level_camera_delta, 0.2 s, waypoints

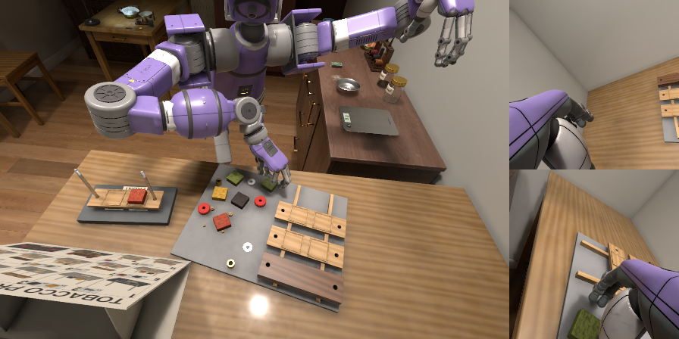R 74 572 453, -3 100 -4, 80 0 -60, 57, tips 15 11 124, 24 83 125, 7 83 125, -10 40 66. L 382 223 554, 0 100 0, -30 0 96, 96, tips 15 12 123, 21 -106 124, 4 -106 125, -13 -107 122. Base. Camera 1438, 3 76 64, 100 -4 0

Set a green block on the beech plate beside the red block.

R500500500500500500500t500500500i500499500r500500500 L500500500 B500500500
